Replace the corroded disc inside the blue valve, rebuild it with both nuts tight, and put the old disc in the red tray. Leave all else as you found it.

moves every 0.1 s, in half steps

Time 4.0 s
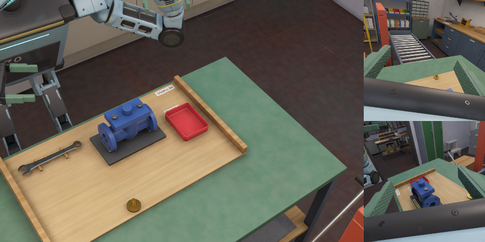C549 R415749496599507512512496401110e332816480 L505724553517507402402509484110e509796617

hold
B500501500
B499505501
B497511502
B496516502
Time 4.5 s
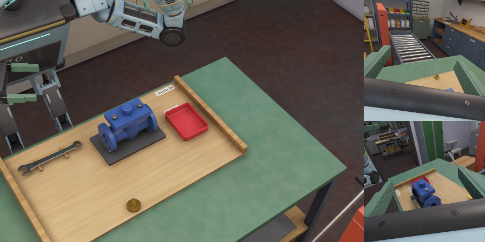C549 R417749497599507512513496401110e334816482 L506724555517507402402509484110e511796619

B496521502
B495525503
B494528504
B493531504
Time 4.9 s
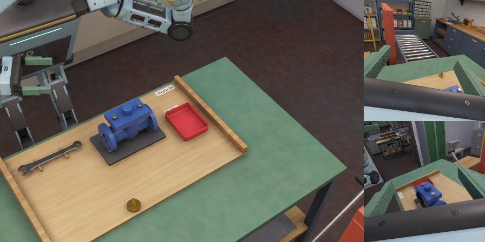C549 R426749505599507513513496401110e343816489 L514724564518507402402509483110e518796627

B492534505
B492535505
B492535505
B492535504
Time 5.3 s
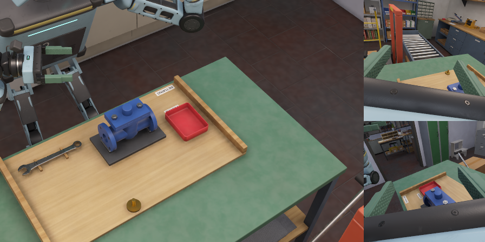C549 R439749517599507515515496401110e356816500 L526724577519507402402509481110e529796641

B492534504
B493533504
B494530504
B494527504
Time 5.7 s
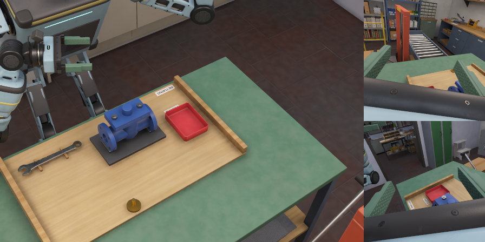C549 R450749529598507516516496401110e368816510 L537724590520506402402509480110e539796653

B495524504
B496519503
B497514502
B498509501
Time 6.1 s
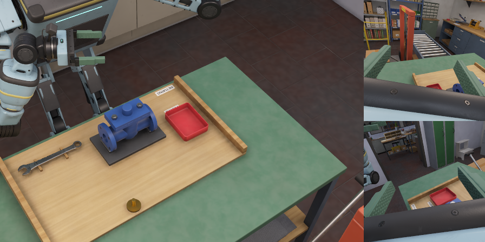C549 R458749536598507517517496402110e375816516 L544724598521506403403509479110e545796661

B499504500
hold
hold
R501506494503504506460 L493514487507498503460
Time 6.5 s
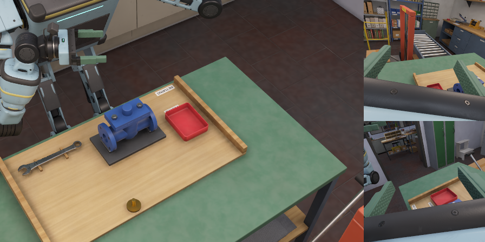C549 R458749536598507517517496402110e376816517 L544724598521507403403509479110e546796662

R504510491504508511460 L489528476513496506460
R506514489507510517460 L486538468518496509460
R507520484508512521500 L482548461522496510460
R508524480509516525500 L478556451527494511460
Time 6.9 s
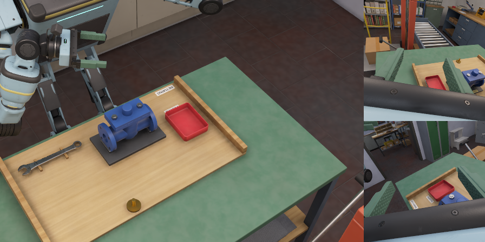C549 R459753534598518510510502401104e376812514 L541733591523521405403506477062e547793665

R508524478511518526460 L475562446529492513468e513458506
R506526478511518526460 L473564446531492512500e517458491
R506526478512518528460 L473564446531494512500
R508526478512518528470 L473564446531494512500
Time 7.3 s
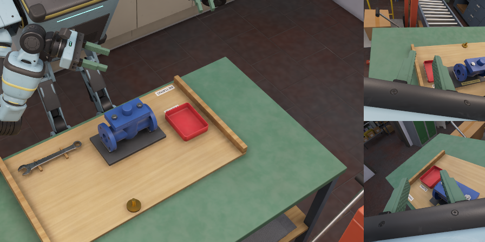C549 R461758529593537499494512401046e379805510 L535746579526544414404503473030e550784663

R508526478512518528500 L471566444531492514500e513468439
R506526478512518528500 L471566444531492514500e510462443
R504526481512518528500e509458482 L471564446531494512500e506464444
R504526481512518528500e498450478 L472564448533494514500e502466438
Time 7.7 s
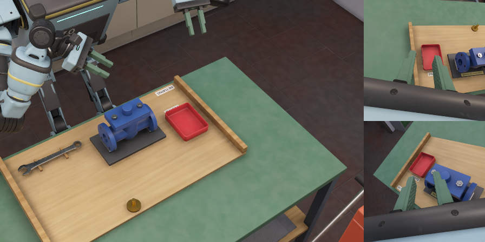C549 R462764524582557492478518404031e382797506 L529761567525566429406501467030e552776650

R504526479512518528500e496448478 L469566447533492514500e501464439
R504524479512518528500e498446480 L469564447531492512500e497460442
R503524481512518528500e499448484 L472562450531494512500e495464442
R503524483512518528500e502450487 L475556456527494513500e491472443
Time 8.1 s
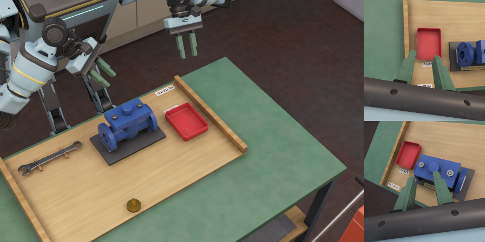C549 R463770520566574488460520410031e381786502 L523775555521583449408500462030e551768636

R503524481512518528500e504452489 L478548459525494512500e488478449
R503524481512518528500e506454491 L481540467520496508500e487488454
R503522481511520526500e509454494 L485530474513496506500
R503524483511520526500e514456497 L490516488507498505500
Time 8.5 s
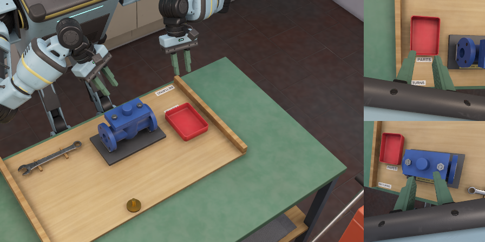C549 R464775516547587487444518419031e383775500 L518784547517592463409500458030e548765626

R503522483512518528500e512456498 L498504498502500502500
R503522483513518528500e516458501
R503520483513518526500e519460503
R501522484512518528500e519462504
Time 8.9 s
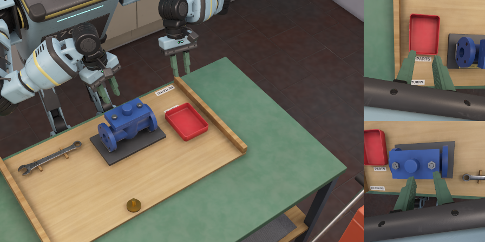C549 R464780512526596491430513430031e386766500 L518784547517592465409500458030e548766625

R501520485511516526500e522462506
R504516487511516524500e518464507
R502516487508514521500e522470508
R502510489505512517500e520476508
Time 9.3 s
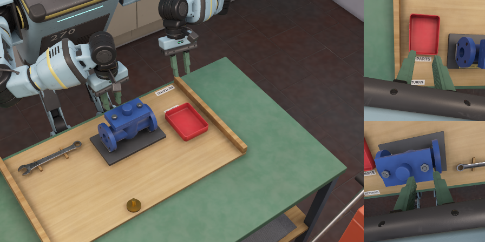C549 R465784509506600498420504440031e391758502 L518784547517592464409500458030e548766625

R500510492505508513500e511482506
R499506496503504507500
hold
hold
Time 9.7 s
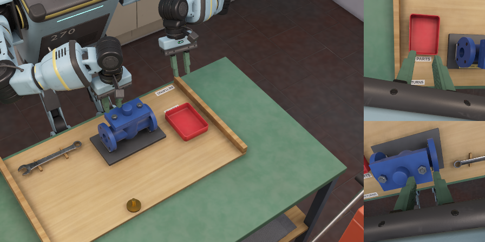C549 R465785508500600500418500443031e393756503 L518784547516592464409500458030e548766625

R500510502
R502522502e491500498
R502532502e491492498
R502534502e491494498
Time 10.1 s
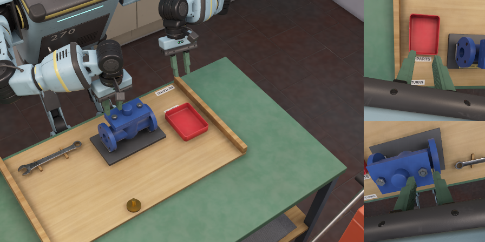C549 R465789508500600500418500443031e392755502 L518784547516592464409500458030e548766625

R501536504500498498500e487496496
R500532502e493498497
R500522500e498504498
R500514500e498508498
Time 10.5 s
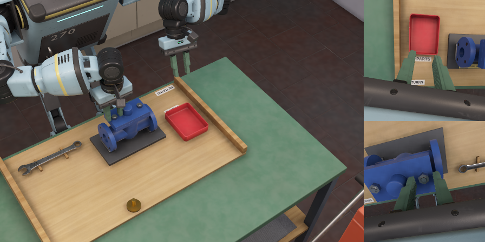C549 R465796509500600500418500442031e390755502 L518784547516592464409500458030e548766625

R500506500500500500500
hold
hold
hold
